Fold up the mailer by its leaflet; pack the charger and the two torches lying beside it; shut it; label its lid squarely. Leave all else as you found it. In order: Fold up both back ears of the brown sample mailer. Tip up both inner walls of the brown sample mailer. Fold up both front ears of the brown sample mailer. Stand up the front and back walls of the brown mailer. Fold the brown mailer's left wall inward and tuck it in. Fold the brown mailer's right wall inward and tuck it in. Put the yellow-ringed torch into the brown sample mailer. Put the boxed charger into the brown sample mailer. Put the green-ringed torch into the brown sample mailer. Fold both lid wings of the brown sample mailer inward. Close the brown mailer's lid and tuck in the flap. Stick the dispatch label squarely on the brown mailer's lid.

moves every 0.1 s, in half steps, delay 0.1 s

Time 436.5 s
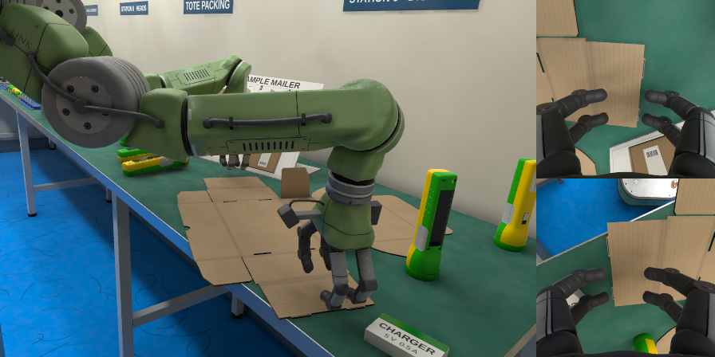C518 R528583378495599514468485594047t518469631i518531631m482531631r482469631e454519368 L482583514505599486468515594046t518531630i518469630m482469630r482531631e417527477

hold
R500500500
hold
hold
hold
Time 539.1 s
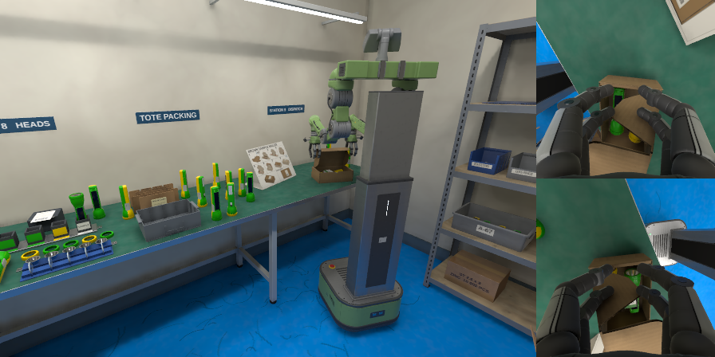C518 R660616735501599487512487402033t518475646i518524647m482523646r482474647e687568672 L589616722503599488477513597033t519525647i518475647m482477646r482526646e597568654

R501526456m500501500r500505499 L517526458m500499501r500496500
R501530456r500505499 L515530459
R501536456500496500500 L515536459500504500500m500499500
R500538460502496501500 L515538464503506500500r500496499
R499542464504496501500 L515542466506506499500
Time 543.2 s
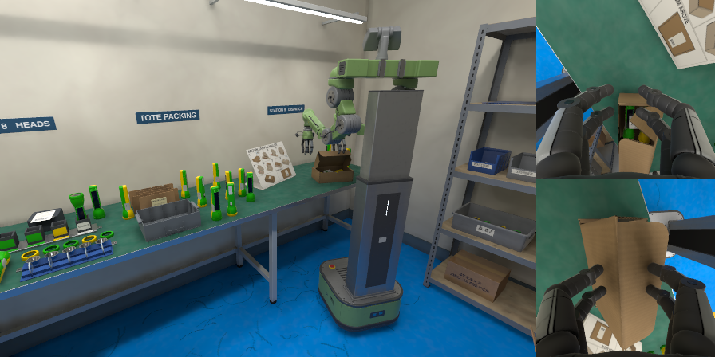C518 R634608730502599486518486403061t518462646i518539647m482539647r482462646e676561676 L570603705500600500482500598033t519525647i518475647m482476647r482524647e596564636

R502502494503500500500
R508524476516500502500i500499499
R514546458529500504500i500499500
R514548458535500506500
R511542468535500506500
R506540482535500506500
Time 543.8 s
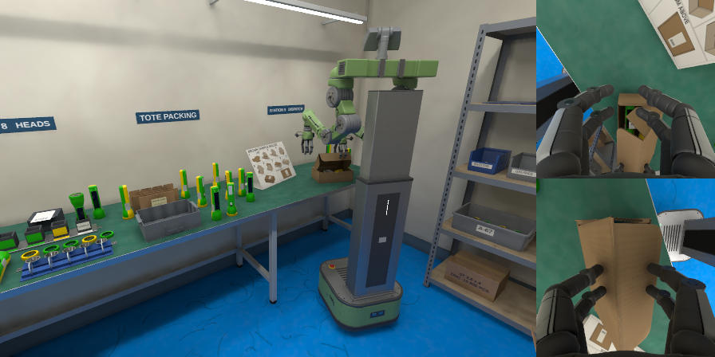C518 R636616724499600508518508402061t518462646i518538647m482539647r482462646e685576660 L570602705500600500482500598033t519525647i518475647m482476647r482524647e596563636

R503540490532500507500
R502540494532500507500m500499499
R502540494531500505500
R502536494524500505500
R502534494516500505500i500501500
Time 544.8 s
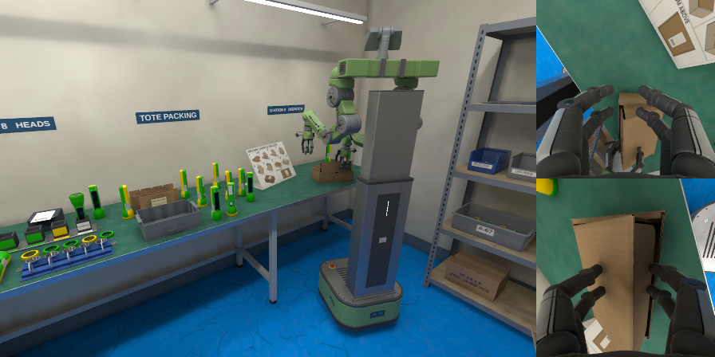C518 R637632721495595530516531406063t518461646i518540647m482540647r482461646e693584649 L570602705500600500482500598033t519525647i518475647m482476647r482524647e596563636

R503512482460500493500t500506500i500490499m500490499r500510499
R505514479460500493500t500507500r500511499
R505516479463500493500t500504499i500495499m500495499r500509499
R504516485474500495500t500500499i500501500m500501500r500503500
R502512491484500498500t500494501i500508501m500508501r500495501
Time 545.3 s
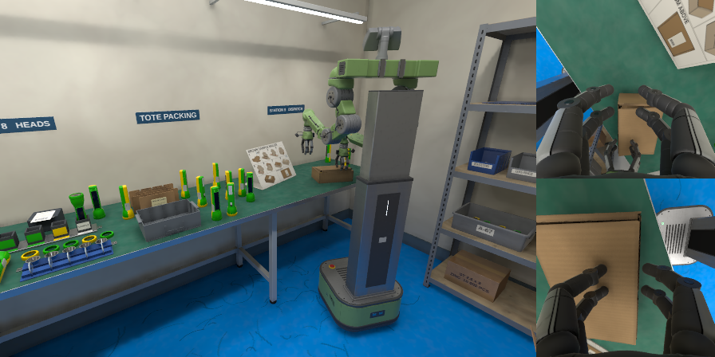C518 R638636716501600498517498401048t518467646i518531646m482530646r482467646e686581658 L570602705500600500482500598033t519525647i518475647m482476647r482524647e596563636

R502508494t500495501r500494501
Rr500494501
Rt500498500i500502500
Rr500495501
hold
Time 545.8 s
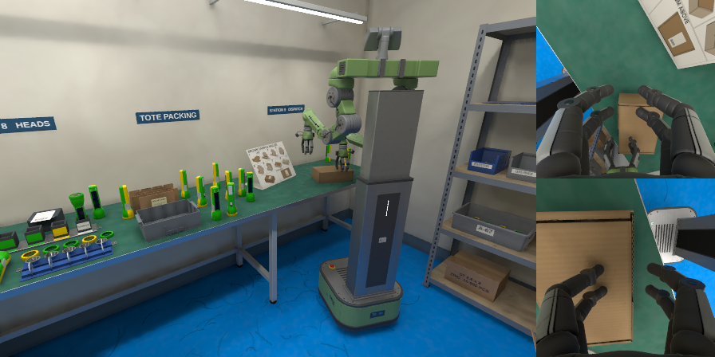C518 R638637715501600493517493402061t518461647i518538647m482538647r482463646e686581659 L570602705500600500482500598033t519525647i518475647m482476647r482524647e596563636

Rr500495501
Rr500494501
R502490501t500501500i500499500m500499500r500498500
R503460502507498500500
R504430501512498504500i500498500m500498500r500502500
R502416491510494513500t500505499i500492499m500492499r500509499
R496410485505492521500t500501500i500499500m500499500r500501500
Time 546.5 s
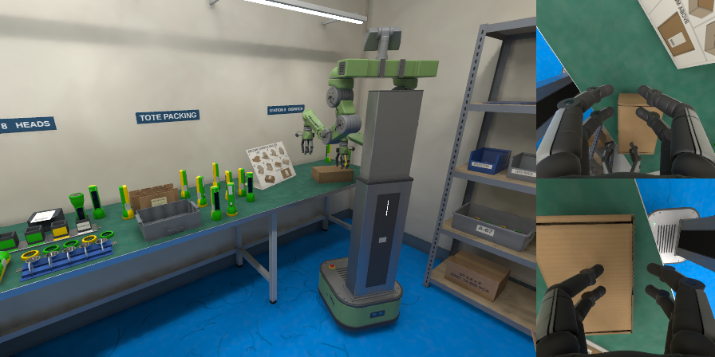C518 R638627715498600499519499402059t518462647i518537647m482537647r482462647e688579656 L570603705500600500482500598033t519525647i518475647m482476647r482524647e596563636

R491408481501490526500r500501500
R490406480500488527500t500499500i500502500
R490406480500488527500i500501500m500501500
R490408480500490527500t500501500
R488408479500488527500
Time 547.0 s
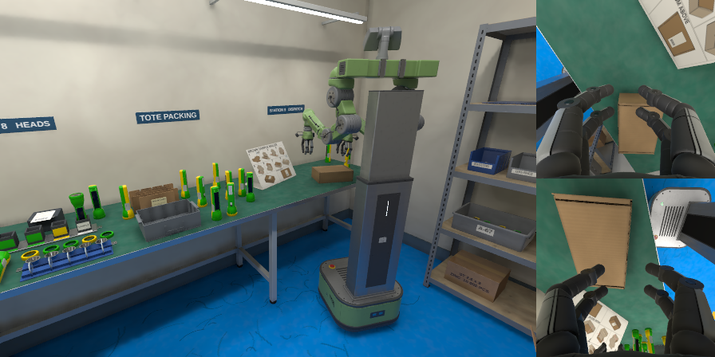C518 R635602710474597499528506404056t518464646i518536647m482536647r482464647e691574653 L570602705500600500482500598033t519525647i518475647m482476647r482524647e596563636

R490422483499490524500
R496458489
R499488494
hold
hold
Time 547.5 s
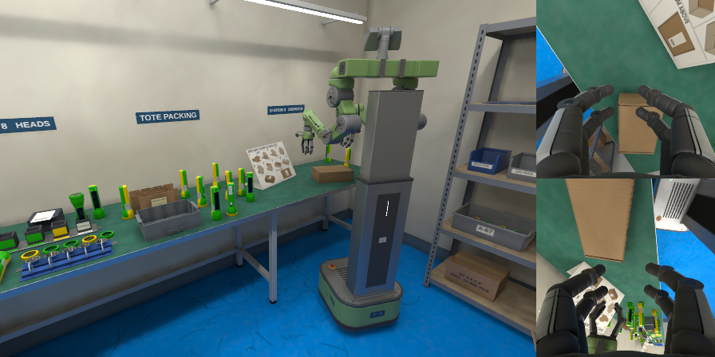C518 R633589707462592497531510406056t518464646i518536647m482536647r482464647e692571653 L570602705500600500482500598033t519525647i518475647m482476647r482524647e596563636

hold
hold
hold
hold
B499502500
B498505500
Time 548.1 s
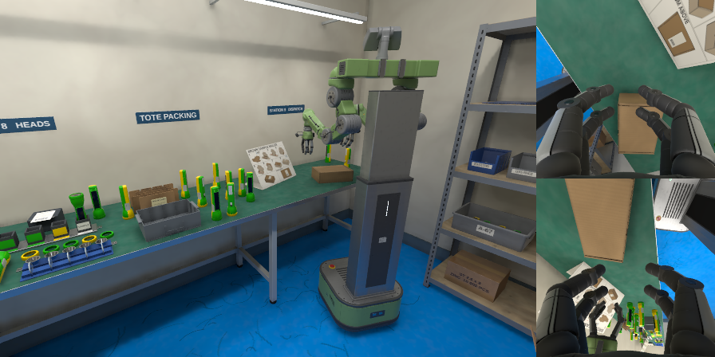C518 R633589707462592497531510406056t518464646i518536647m482536647r482464647e692571653 L570602705499600500482500598033t519525647i518475647m482476647r482524647e596563636

B498508501
B497511501
B496514501
B495517501
B494520501
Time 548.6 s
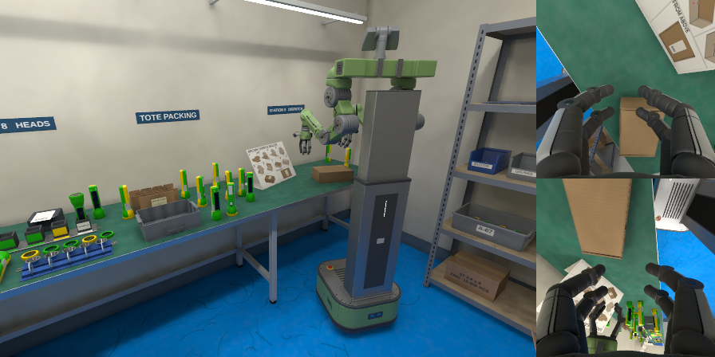C518 R627589704462592497532510406056t518464646i518536647m482536647r482464647e686571650 L564602702499600500482500598033t519525647i518475647m482476647r482524647e590563633

B493522501
B492525501
B491528502
B490531502
B490533502
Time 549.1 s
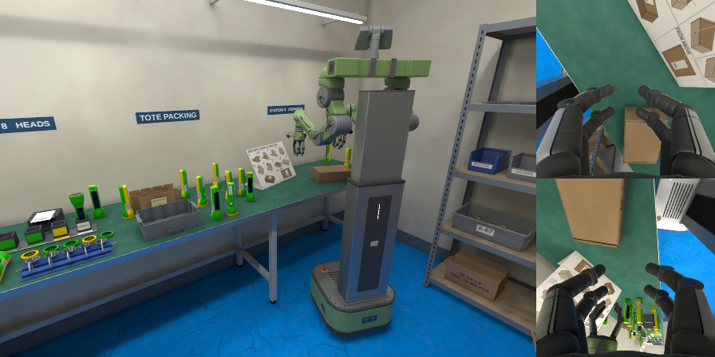C518 R614589696462592497532510406056t518464646i518536647m482536647r482464647e673571643 L551602694499600500482500598033t519525647i518475647m482476647r482524647e577563625

B489535502
B488538503
B487540503
B487543503
B486545502
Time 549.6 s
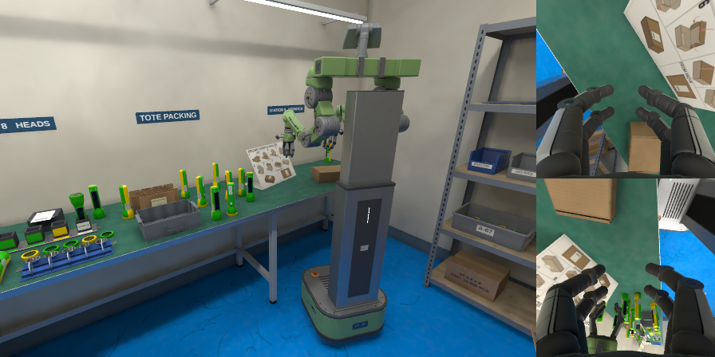C518 R594589685462592496533510406056t518464646i518536647m482536647r482464647e653571632 L531602682499600500481500598033t519525647i518475647m482476647r482524647e557563613

B485547503
B484550503
B484552503
B483553503
B483554504
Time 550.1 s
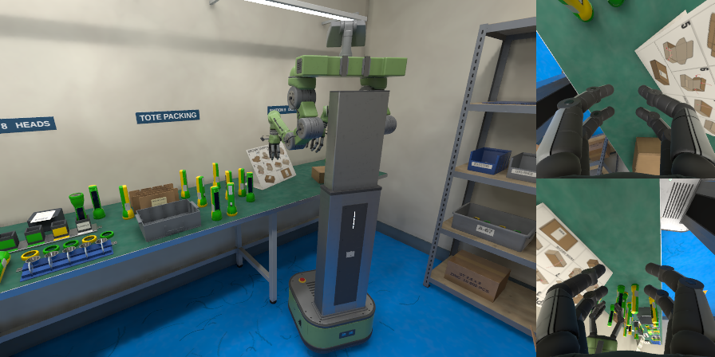C518 R568589670462592496534510407056t518464646i518536647m482536647r482464647e628571617 L505602666500600500480500598033t519525647i518475647m482476647r482524647e533563598

B482557504
B482559503
B481560503
B481561504
B480562504
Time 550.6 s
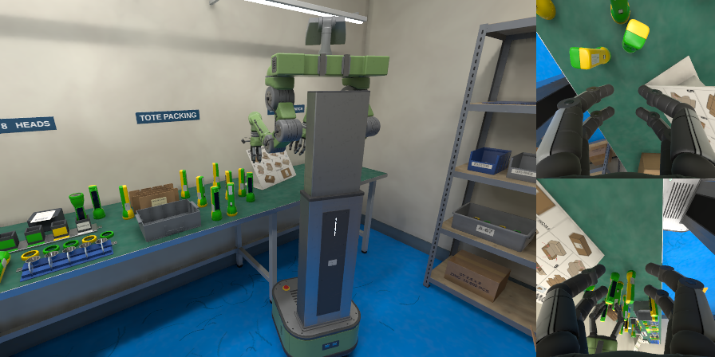C518 R538589652462592495536510407056t518464646i518536647m482536647r482464647e599571600 L476602647500600500478500598033t519525647i518475647m482476647r482524647e504563579

B480563504
B480565504
B479566504
B479567504
B479567504
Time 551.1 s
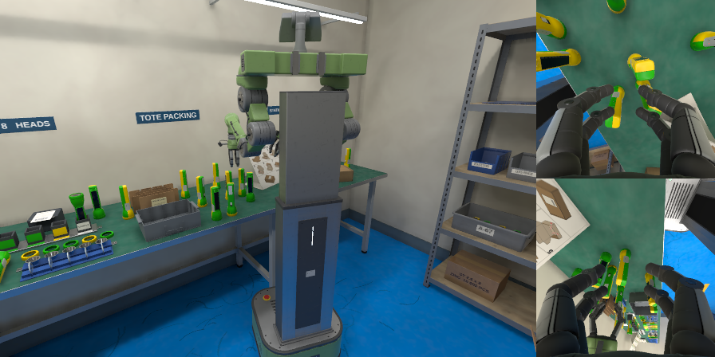C518 R506589631462592495537510408056t518464646i518536647m482536647r482464647e567571581 L443602625500600500477500597033t519525647i518475647m482476647r482524647e473563558

B479568505
B478568505
B478568504
B478568504
B479568504
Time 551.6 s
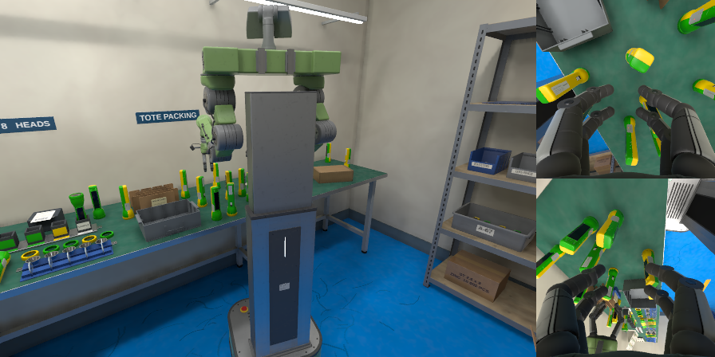C518 R472589609462592494538510408056t518464646i518536647m482536647r482464647e534571560 L409602602500600500475500597033t519525647i518475647m482476647r482524647e440563535

B478570504
B478569504
B479568505
B479567505
B479568504
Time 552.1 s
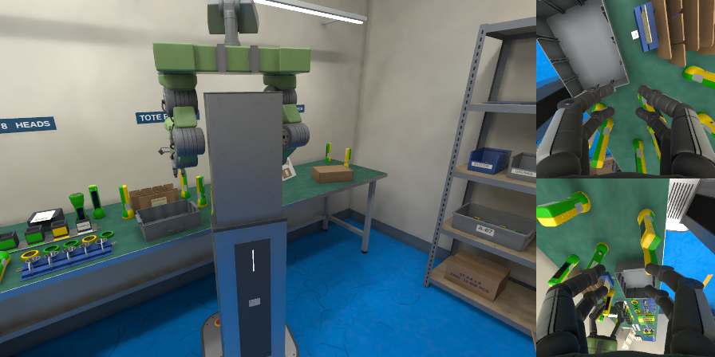C518 R438589586462592494540510409056t518464646i518536647m482536647r482464647e501571538 L375602578500600500473500596033t519525647i518475647m482476647r482524647e407563512

B479567504
B479566504
B479565504
B480563504
B480563504
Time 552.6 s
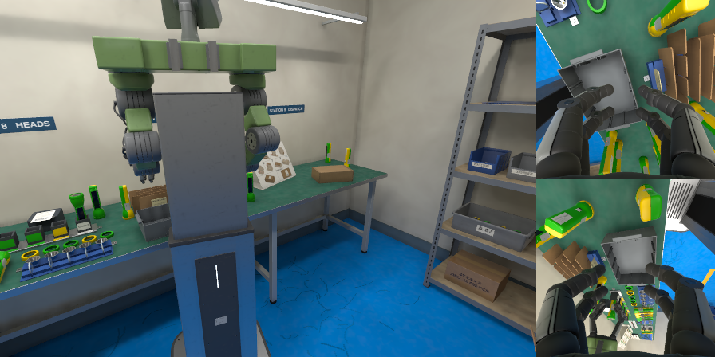C518 R406589564463592493541510410056t518464646i518536647m482536647r482464647e470571517 L344602555500600500472500596033t519525647i518475647m482476647r482524647e377563490

B481562504
B482560503
B482558503
B482556504
B482555504
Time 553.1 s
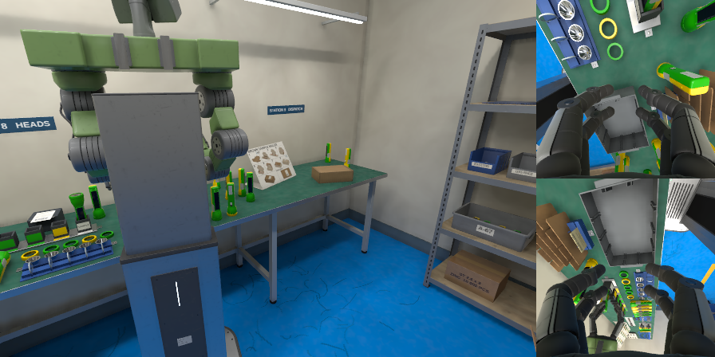C518 R377589544463592492543510410056t518464646i518536647m482536647r482464647e442571497 L315603534500600500471500596033t519525647i518475647m482476647r482524647e349563469

B483553503
B484552503
B485550503
B485547503
B486545503
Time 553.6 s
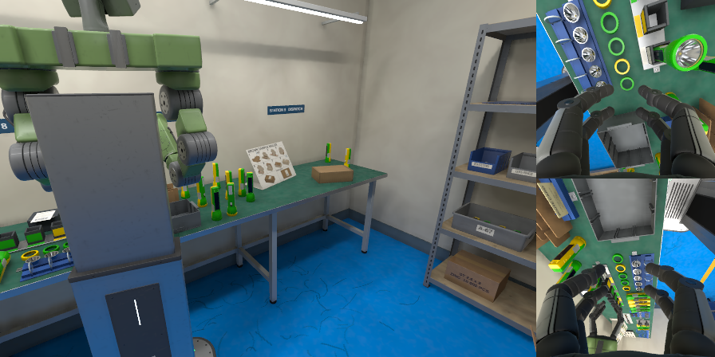C518 R353589526463592492544510411056t518464646i518536647m482536647r482464647e419571480 L291603515500600500470500595033t519525647i518475647m482476647r482524647e326563451

B486543503
L504498498500500500500 B487541502
L504498498 B488538502
B489535502
B490533502
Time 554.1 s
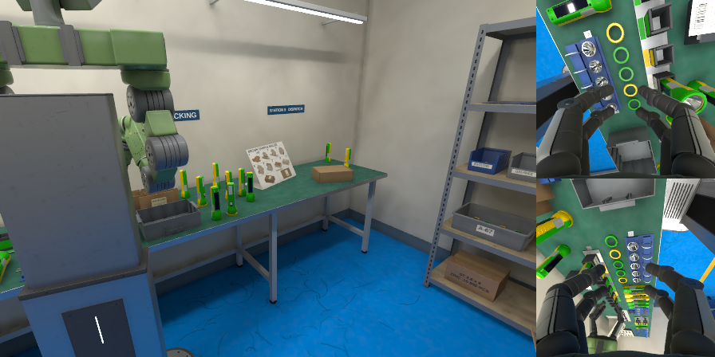C518 R334589511463592492545510411056t518464646i518536647m482536647r482464647e401571466 L273602500500600500469500595033t519525647i518475647m482476647r482524647e308563436

B491531502
B491528502
B492524502
B493522502
B494519501
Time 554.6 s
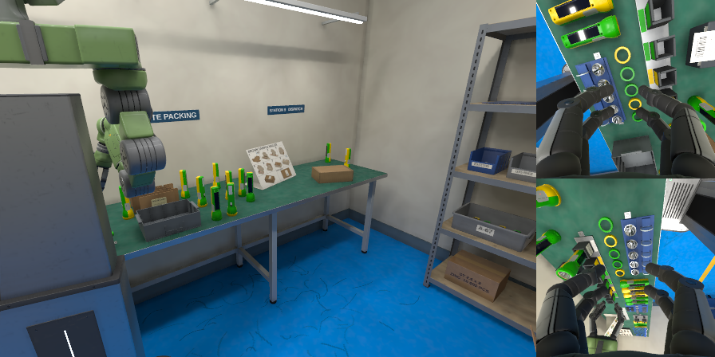C518 R322589502463592492545510411056t518464646i518536647m482536647r482464647e388571457 L260603490500600500468500595033t519525647i518475647m482476647r482524647e296563426

B495517501
B496514501
B497511501
B497508500
B498505500
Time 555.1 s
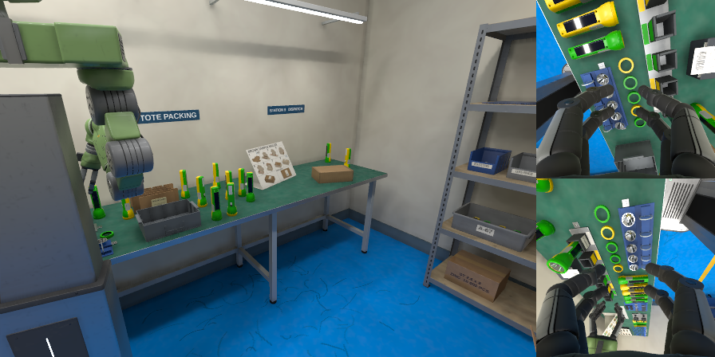C518 R316589497463592491545510411056t518464646i518536647m482536647r482464647e382571453 L254603485500600500468500595033t519525647i518475647m482476647r482524647e290563421

hold
hold
hold
hold
hold
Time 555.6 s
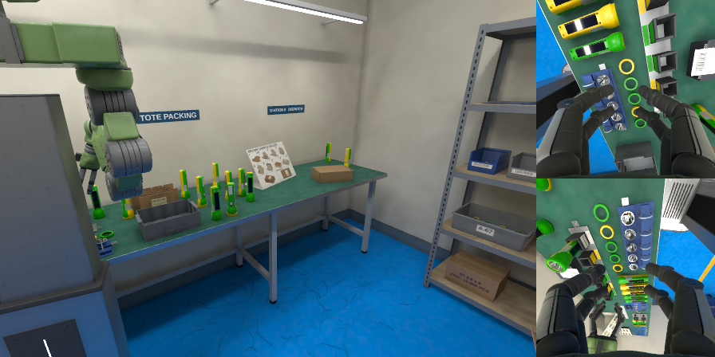C518 R316589497463592491545510411056t518464646i518536647m482536647r482464647e382571452 L254602485500600500468500595033t519525647i518475647m482476647r482524647e290563421

hold
L479500535508496503500t500502500i500498500m500498500r500502500
L459502572514492505500r500503500
L450502587515492506500t500505500i500495500m500495500r500506500e465514561
L450502587517492508500t500502500i500498500m500498500r500502500e468508556
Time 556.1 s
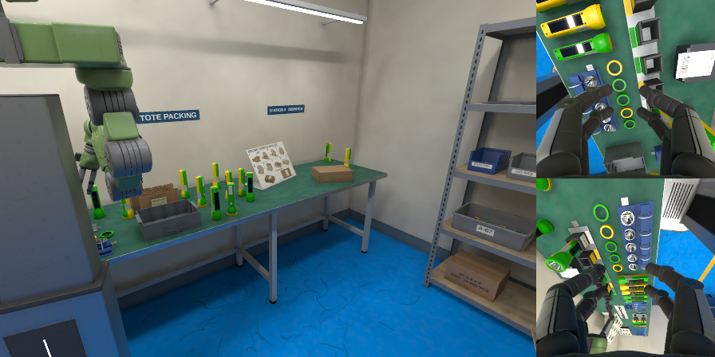C518 R316589497463592492545510411056t518464646i518536647m482536647r482464647e382571452 L247603498497600507464493593038t519527647i518473647m482473647r482527647e284566430

L451502586517490508500t500506500i500494500m500494500r500506500
L451500586518490509500t500502500i500498500m500498500r500502500
L452500584518492509500t500506500i500493500m500493500r500507500
L454506583518492509500t500501500i500498500m500498500r500502500
L458518573517492508500t500506500i500493500m500493500r500507500
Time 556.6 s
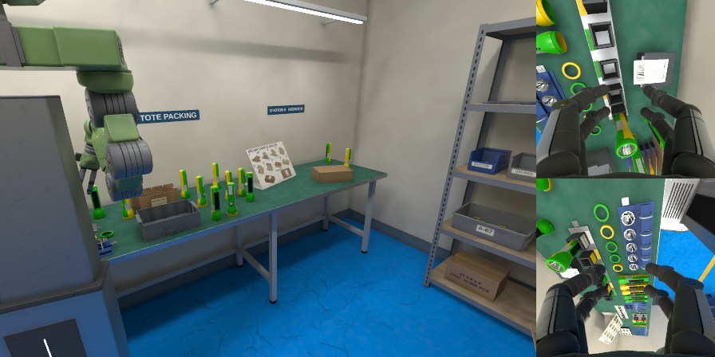C518 R316589497463592491545510411056t518464646i518536647m482536647r482464647e382572452 L233605521490597520458477588051t519533647i518467647m482467647r482533647e276567445

L466534562514494505500t500502500i500498500m500498500r500502500
L474552545t500507500i500493500m500493500r500507500
L481566533t500502500i500498500m500498500r500502500
L485574526t500507500i500493500m500493500r500507500
L489572522t500506500i500494500m500494500r500506500
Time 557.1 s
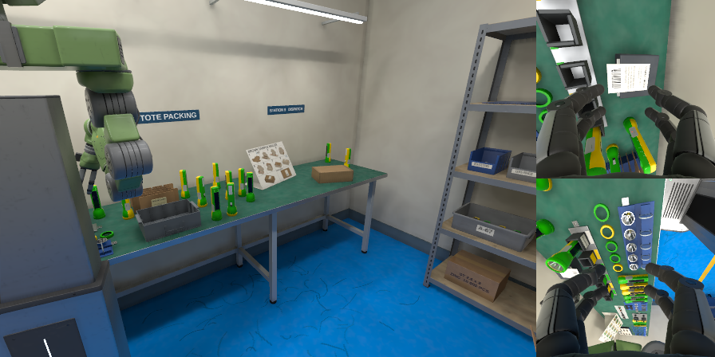C518 R316589497463592491545510411056t518464646i518536647m482536647r482464647e382572452 L226620534487596525456472585062t519540647i518461647m482461647r482539647e272568452

L494546511m500494500
L499518502
L502502497
hold
hold
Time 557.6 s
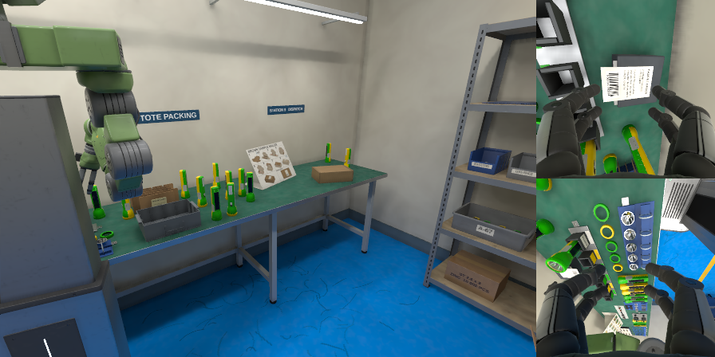C518 R316589497463592491545510411056t518464646i518536647m482536647r482464647e382572452 L225626536487596525456471585072t519545647i518456647m482456647r482544647e272569452

hold
hold
L500516500
L501534498502500501500
L500542497
L500542497
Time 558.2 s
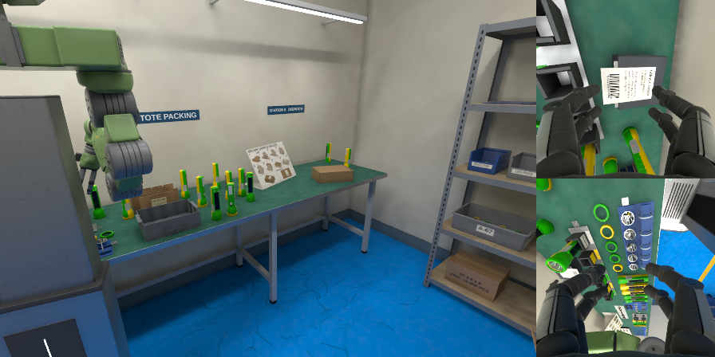C518 R316589497463592491545510411056t518464646i518536647m482536647r482464647e382572452 L225631536487596526456471585072t519545647i518456647m482456647r482544647e272571452

L500542497
L500540500
L497530508
L492518514
L491508518
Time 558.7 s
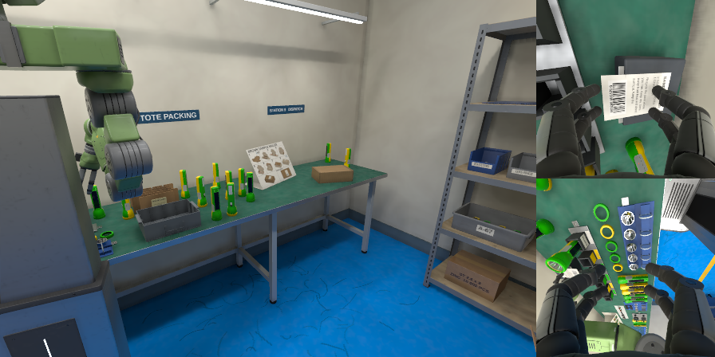C518 R316589497463592491545510411056t518464646i518536647m482536647r482464647e382572452 L224641537487596526456471585072t519545647i518456647m482456647r482544647e270571455

L492502517t500497500i500502500m500503500r500498500
L497496508i500504500m500504500r500496500
L501492498t500493499i500510499m500511499r500490499
L504490495t500496500i500504500m500504500r500497500
L504490495t500496500i500504500m500505500r500496500
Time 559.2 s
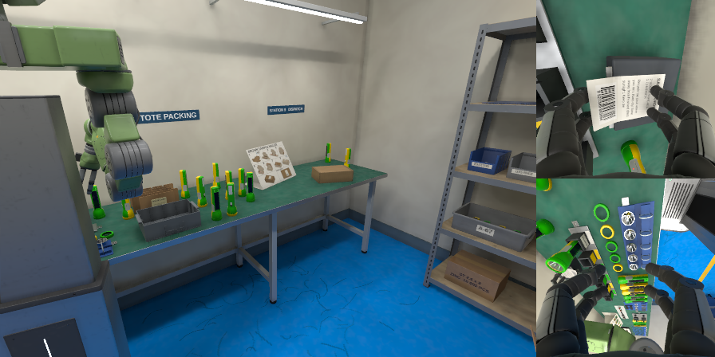C518 R315589497463592491545510411056t518464646i518536647m482536647r482464647e382572452 L223641540486596526456470585061t519540646i518462647m482462646r482538647e269569457

L504492495t500491499i500511498m500511498r500489498
L504492495t500496500i500504500m500504500r500495500
L502492494t500497500i500505500m500504500r500495500
L502492494t500493499i500509499m500509499r500492499
L504494495t500499500i500501500m500501500r500499500
